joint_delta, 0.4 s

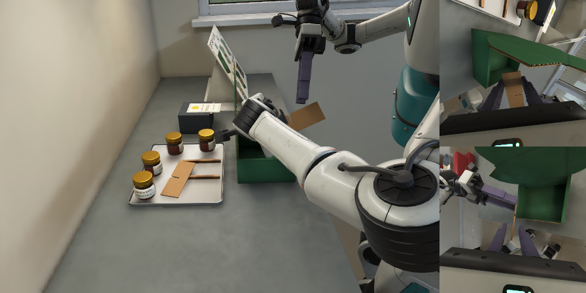R joints 58 29 -53 118 -92 85 61, 350 26 212, -12 59 -80, 26 -75 -60, 34. L joints 37 66 -53 116 -64 46 61, 395 106 145, 10 -85 -52, 58 -38 72, 49. Torso joints 388. Base. Camera 200 795 523, 39 -77 -51, -90 -43 -5

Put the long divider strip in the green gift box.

R475481466485454472490500 L501500500500499500501491 B500500500
